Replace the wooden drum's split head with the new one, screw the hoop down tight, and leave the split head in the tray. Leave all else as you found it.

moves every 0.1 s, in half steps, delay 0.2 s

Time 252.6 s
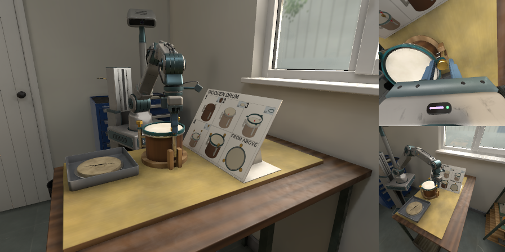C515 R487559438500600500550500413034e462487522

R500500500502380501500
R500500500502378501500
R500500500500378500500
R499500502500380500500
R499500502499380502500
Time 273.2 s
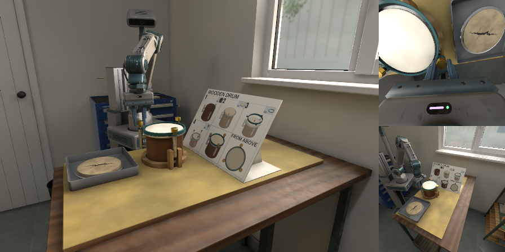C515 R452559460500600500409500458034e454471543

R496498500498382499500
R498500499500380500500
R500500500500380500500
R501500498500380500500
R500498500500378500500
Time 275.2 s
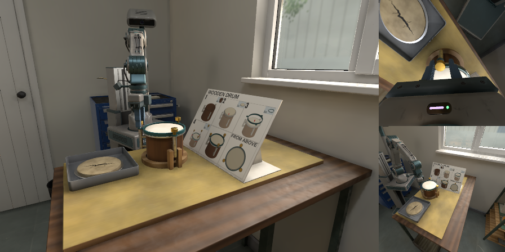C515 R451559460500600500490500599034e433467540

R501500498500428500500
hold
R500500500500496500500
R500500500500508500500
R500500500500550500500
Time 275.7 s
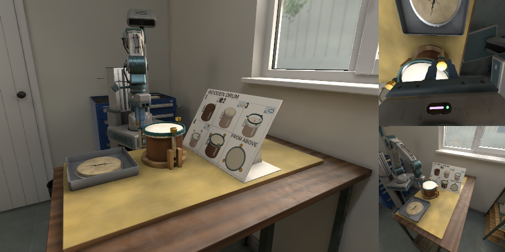C515 R451559460500600500440500580024e431467540

R500500500500596500500
R500500500500616500500
R499500502501620498500
R499500502499622497500
R499500502500622500500
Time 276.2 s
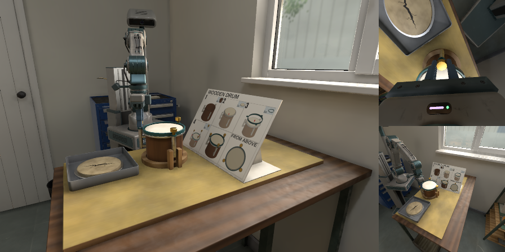C515 R452559460500600500516500599024e434467540

R500500504500620500500
R500500504500620500500
R500500504500622500500
R501500503501622498500
R501500503501620498500
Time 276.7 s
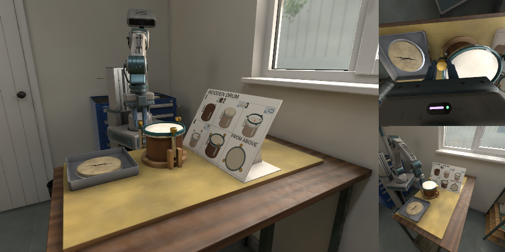C515 R451559460500600500598500517024e439468541

R503500503499620497500
R504500501499622497500
R504500501499622497500
R504500501499620497500
R506500502499620497500
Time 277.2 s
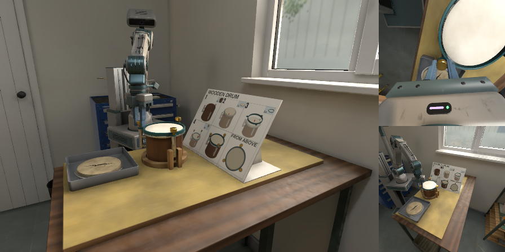C515 R451559460499600500567501426024e443468542

R506500500499622497500
R506500500499622497500
R506500500498620499500
R506500500498620499500
R505500498498622499500
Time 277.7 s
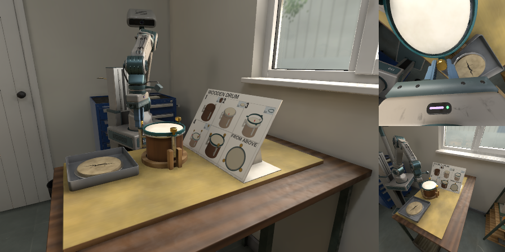C515 R451559460499600501462501407024e449469542

R504502500498614499500
R504500500498570499500
R504500500498526499500
hold
hold
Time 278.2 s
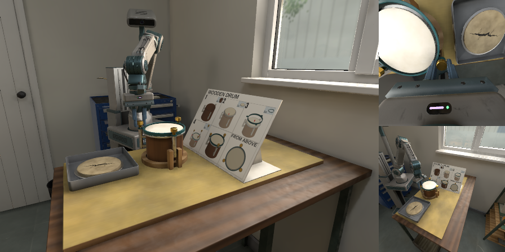C515 R451559460500600500408500460024e454471543

R500500500500500500500
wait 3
R502500501500500500510
hold
R500500500500496500500
R500500500499456502500
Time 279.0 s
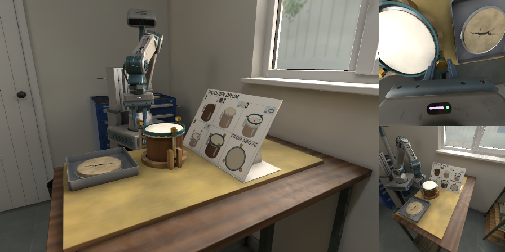C515 R451559460500600500408500461034e454471543

R503500499499410502500
R502500501500386500500
R500500500500380500500
R498500499500378500500
R500500500500378500500
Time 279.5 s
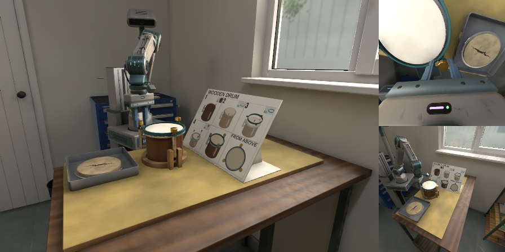C515 R452559460500600500451500413034e449469543

R500498500500380500500
R500498500499380502500
R500500500499378502500
R500500500502378501500
R500500500502380501500
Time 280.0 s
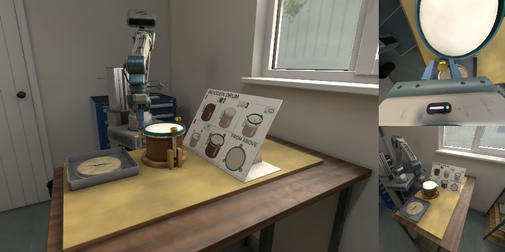C515 R452559460500600499567500426034e443468542

R500500500500380500500
R500500500500380500500
R498500499499378502500
R500500500499378502500
R500500500502380501500
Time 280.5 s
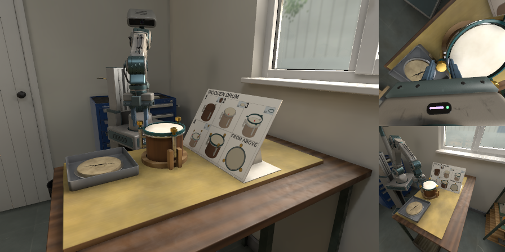C515 R451559460500600500599500517034e438467541

R500500500502380501500
R500500500500378500500
R500500500500378500500
R500500500499382502479
R500500500499420502500
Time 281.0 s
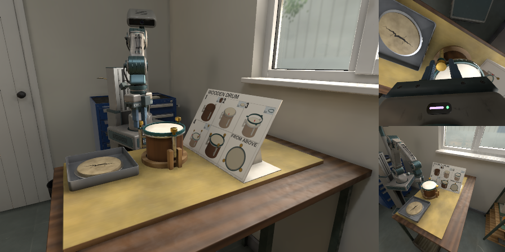C515 R452559460500600500527500596034e434467540

R500500500500468500500
R500500500500494500500
R500500500500502500500
R500500500500540500500
R500500500500588500500
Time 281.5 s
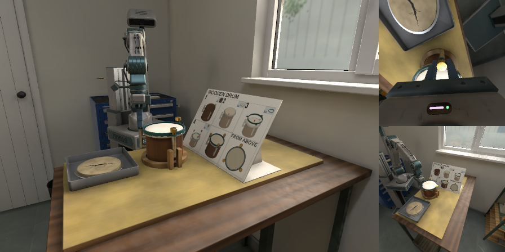C515 R451559460500600500481500598024e433467540

R500500500498616499500
R499500502499620497500
R501500503499620497500
R501500503500622500500
R502500501500622500500
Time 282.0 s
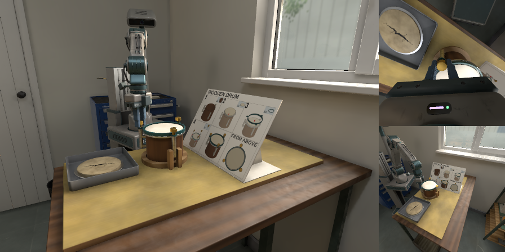C515 R451559460500600500571500571024e436467541

R502500501501622498500
R502500501501620498500
R502500501499620497500
R502500501499622497500
R502500501499622497500
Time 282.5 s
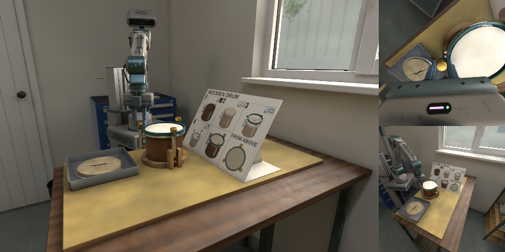C515 R451559460499600500594501467024e441468542

R504500501499620497500
R504500501499620497500
R504500500499622497500
R504500500499622497500
R504500500496620499500
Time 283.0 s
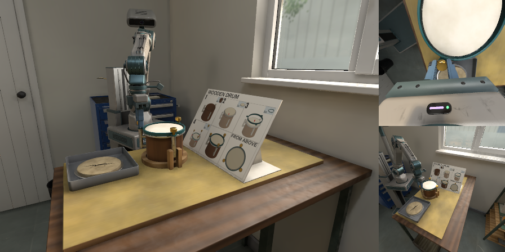C515 R451559460499600501522501402024e446469542

R504500500498620499500
R503502499498622499500
R503502499498618499500
R503502499498580499500
R503500499498534499500
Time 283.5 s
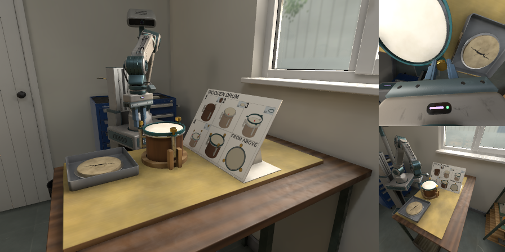C515 R451559460500600501416500446024e453470543

hold
hold
R503500499500498500510
hold
hold
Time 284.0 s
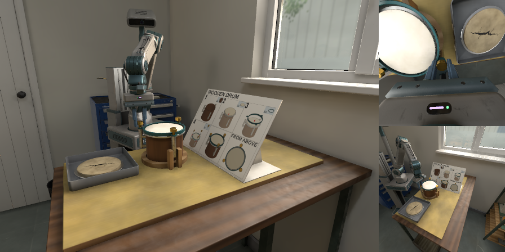C515 R451559460500600500408500460024e454471543

hold
R500500500500496500500
R500502500500460500500
R500500500499412502500
R498500499499386502500
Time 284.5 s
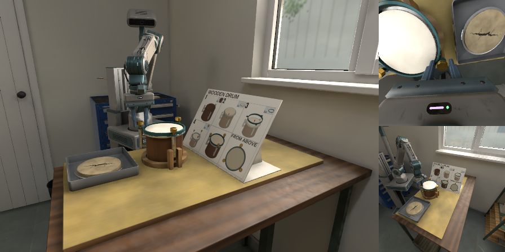C515 R452559460500600500410500456034e453470543

R500500500500380500500
R500500500500380500500
R498500499500378500500
R497500501500378500500
R500498500500380500500
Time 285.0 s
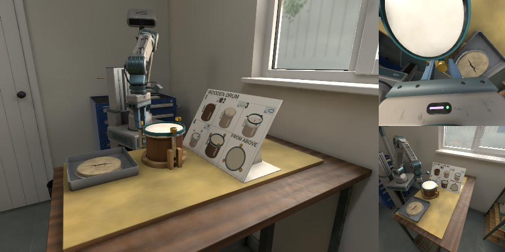C515 R452560460500600500494500400034e446469542

R500500500499380502500
R500500500499378502500
R500500500502378501500
R500500500502380501500
R500500500500380500500
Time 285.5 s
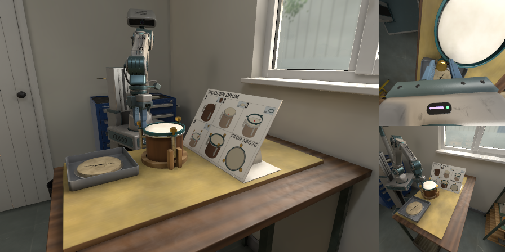C515 R451560460500600500588500452034e441468542

R500500500500378500500
R499500502499378502500
R500500500499380502500
R500500500501380503500
R498500499502380501500
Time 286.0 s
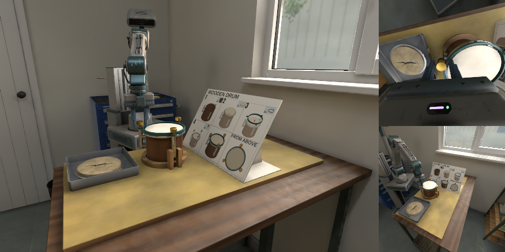C515 R452559460500600500581500558034e437467541

R500500500500378500500
R500500500500382500479
R500500500499420502500
R500500500500466500500
hold
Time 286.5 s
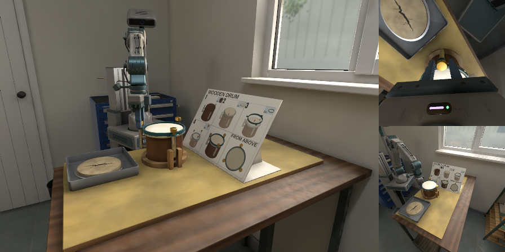C515 R451559460500600500487500599025e433467540

R501500498500504500500
R501500498500542500500
R501500498500588500500
R500500500500614500500
R500500500498620499500
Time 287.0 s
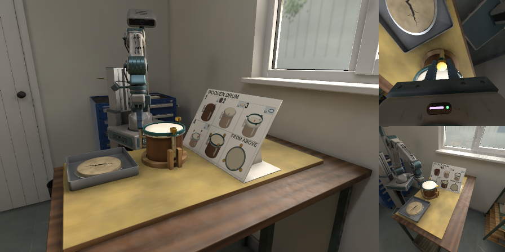C515 R451559460500600500511500599024e434467540

R500500500498622499500
R500500500498622499500
R502500501498622499500
R502500501498620499500
R502500501501620498500
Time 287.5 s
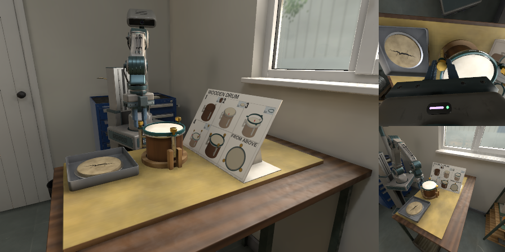C515 R451559460500600500590500543024e438468541

R502500501501622498500
R502500501499622497500
R502500501499622497500
R504500501499622497500
R504500501498620499500
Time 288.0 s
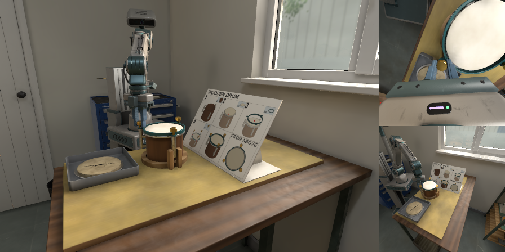C515 R451560460499600500578501437024e443468542

R504500500498620499500
R504502500498622499500
R504502500498622499500
R504502500498620499500
R503502499498620499500
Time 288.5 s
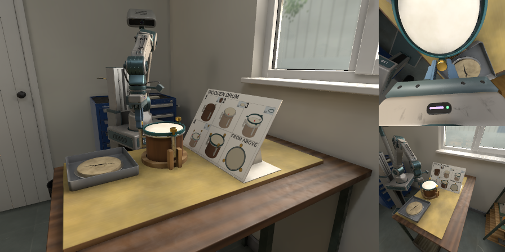C515 R451560460499600501466501406024e449469542

R503502499498618499500
R503502497498582499500
R503502497498534499500
hold
hold
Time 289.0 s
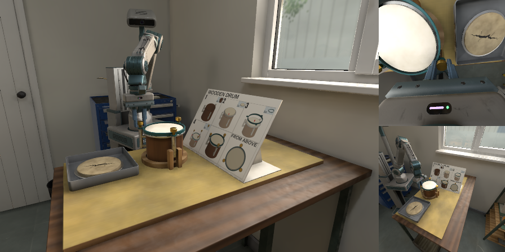C515 R451560460500600501409500460024e454471543

R500500500500500500500
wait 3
R501500498500498500510
hold
R501500498500500500500
hold
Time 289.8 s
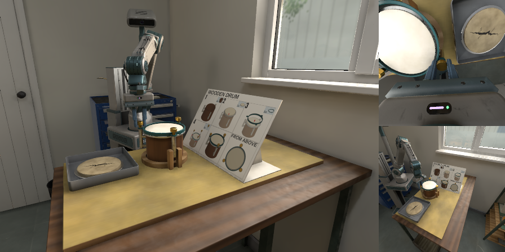C515 R451560460500600501408500460024e454471543

hold
hold
R500500500
hold
R500500500500488500500
R502502501497444501500
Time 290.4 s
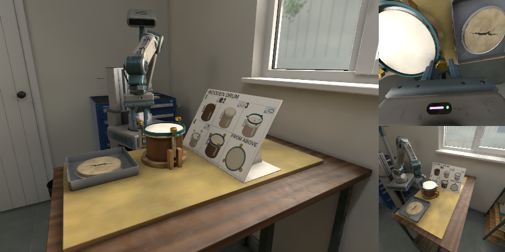C515 R451560460500600501408500460034e454471543

R502502501497402501500
R499502502500382500500
R497502501502378501500
R498502499499378502500
R497502501499378502500
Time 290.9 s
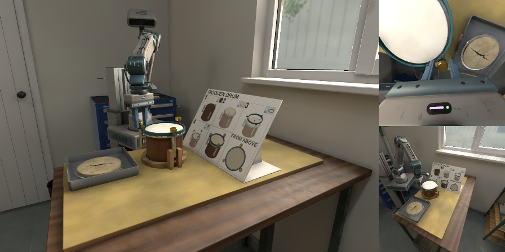C515 R452560460500600500468500405034e449469543

R497502501499378502500
R500500500500380500500
R506500500502378501500
R515502506502376501500
R518506509502376501500
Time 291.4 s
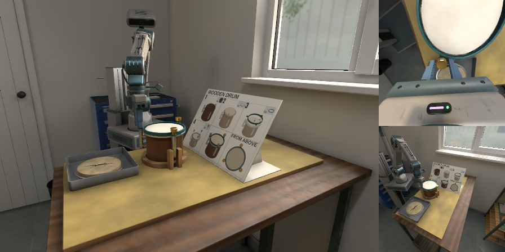C515 R449559459500600499562499421035e442468542

R505502504502378501500
R499500502502378501500
R498500499499378502500
R496500499499378502500
R494500500501380503500
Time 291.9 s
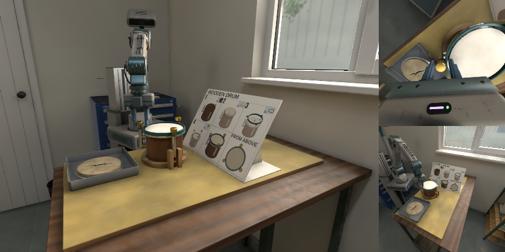C515 R452560460500600500594500534037e438467541

R488500502501380503500
R481500505501378503500
R474502505502378505500
R494502500501388503479
R504500500499432502500
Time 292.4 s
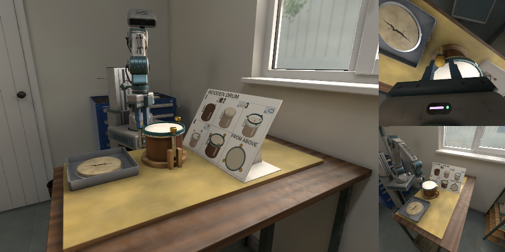C515 R450560460501600500511500599034e434467540

R504498501500476500500
hold
R506498500500510500500
R506498500500554500500
R504500500498598499500
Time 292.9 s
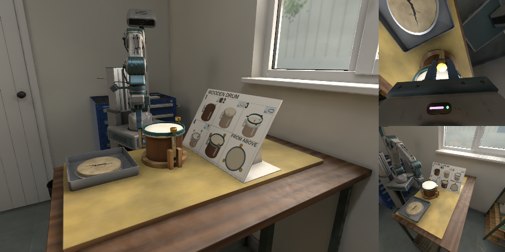C515 R451560460500600500481500598024e433467540

R504500500498620499500
R504500500499624497500
R505500498498624499500
R508500497497628497500
R510502496496628499500
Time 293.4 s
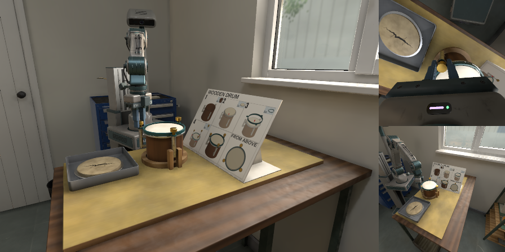C515 R450559461499600501574500568025e437468540

R508502497496624499500
R506502496498624499500
R504502495498624499500
R501502496498624499500
R499502497498624499500
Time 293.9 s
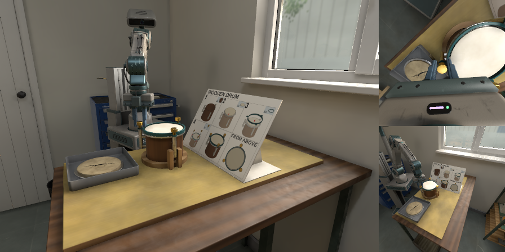C515 R452560460500600501592501462024e441468541

R496502499498624499500
R494502500498624499500
R493502501498626499500
R492504503500626500500
R492504503502626501500
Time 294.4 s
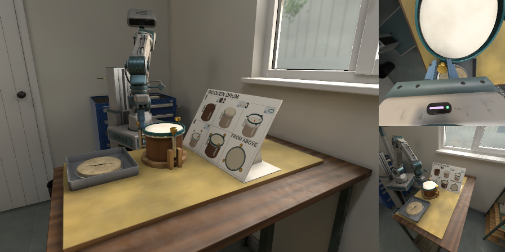C515 R453560460500600500517500402024e447469542

R493504506502624501500
R495504507504624501500
R498504506502614501500
R498504506502570501500
hold
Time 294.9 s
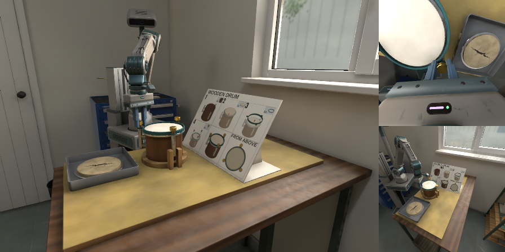C515 R451559459501600499414500449024e453470543

R501506507
hold
R499500502500500500500 B500500500
hold
hold
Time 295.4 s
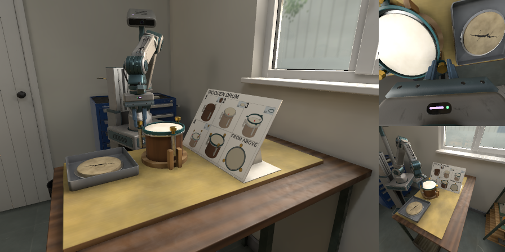C515 R451559459501600499409500458024e454471543

R499500502
R500500500500500500500
hold
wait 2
R499498504500502500510
R500500504
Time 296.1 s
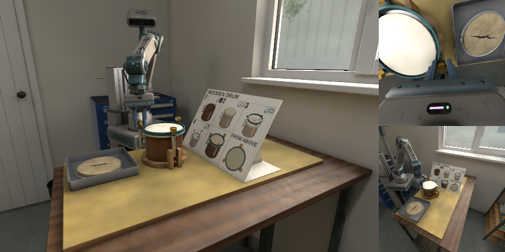C515 R451559459501600499410500457024e454471543

R500504506502502501500
R500504504501468503500
R499504502501420503500
R499504502500388500500
R497504501500380500500
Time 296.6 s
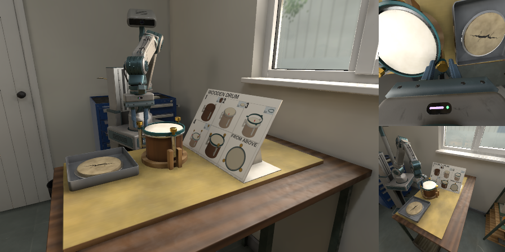C515 R452559460500600500418500443034e452470543

R495504502499378502500
R496504500499378502500
R496504500499378502500
R494504500499378502500
R497502501501380503500
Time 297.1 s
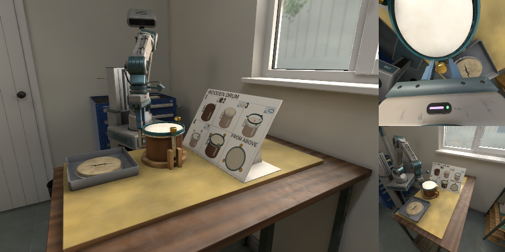C515 R452560460500600500514500401034e445469542

R502502501501380503500
R502502501499378502500
R503504503502378501500
R503504503502380501500
R503504503502380501500
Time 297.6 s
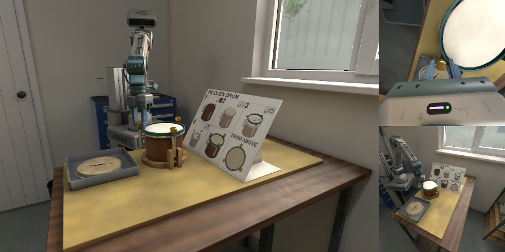C515 R451560460500600499598500480034e440468541

R502502501502378501500
R496500500501378503500
R490500503501380503500
R484500507501380503500
R475500507502380505500
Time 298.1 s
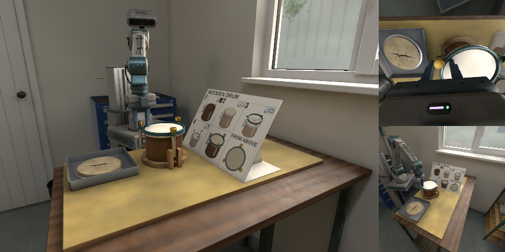C515 R455560459501600499561500579035e437468540

R486500507502376505473
R495500513504398506500
R499500519501424507500
R514504508499458504500
hold
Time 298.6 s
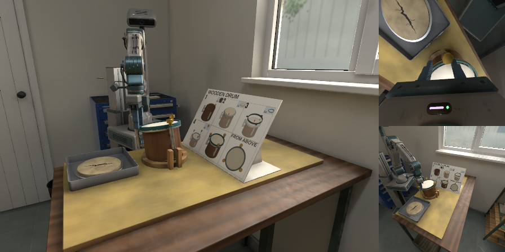C515 R449560460500600500494500600036e433467540

hold
R503502503503492499500
R503502503503528499500
R501502503501578496500
R501502503501612496500
